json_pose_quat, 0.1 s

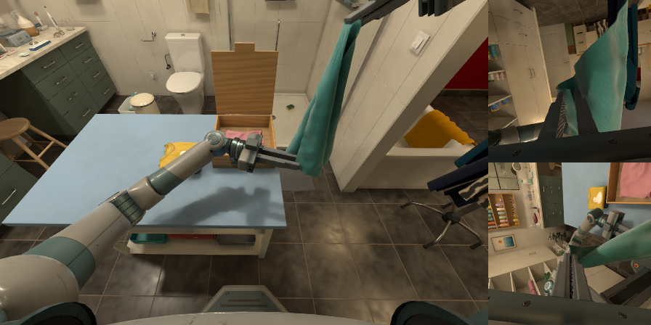R 553 -206 540, -14 85 -50, -18 -52 -84, 2. L 501 -160 197, -28 -96 -4, 96 -28 0, 18. Base. Head 0 50. Camera 133 -2 638, 64 0 -77, 0 -100 0
{"right": {"position": [0.553, -0.206, 0.540], "rotation": [0.489, -0.865, 0.043, 0.106], "gripper": 0.002}, "left": {"position": [0.501, -0.160, 0.197], "rotation": [0.416, 0.575, 0.433, -0.555], "gripper": 0.018}, "base": [0.000, 0.000, 0.000], "head": [-0.002, 0.872]}

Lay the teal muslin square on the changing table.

{"right": {"position": [0.553, -0.207, 0.540], "gripper": 0.003}, "left": {"gripper": 0.013}}
